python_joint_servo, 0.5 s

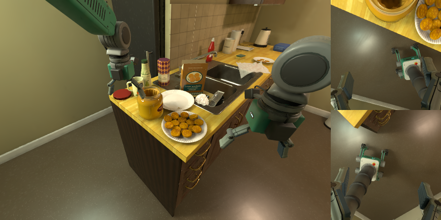R joints 152 15 36 124 -38 -47 57, 371 -150 200, 0 0 -100, 0 -100 0, 116. L joints 143 -2 3 90 -1 -53 4, 554 259 198, 0 0 -100, 0 -100 0, 116. Torso joints 383. Base. Camera 127 22 489, 77 15 -62, 19 -98 0
right.servo_j([2.660, 0.262, 0.628, 2.166, -0.671, -0.821, 0.991])
right.gripper.move(0.116)
left.servo_j([2.493, -0.036, 0.056, 1.569, -0.013, -0.921, 0.074])
left.gripper.move(0.116)
torso.move(0.383)
base.move(0.000, 0.000, 0.000)

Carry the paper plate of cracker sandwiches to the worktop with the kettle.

right.servo_j([2.657, 0.250, 0.637, 2.158, -0.666, -0.824, 0.996])
left.servo_j([2.491, -0.025, 0.052, 1.570, -0.015, -0.919, 0.066])
base.move(0.049, -0.137, 0.245)
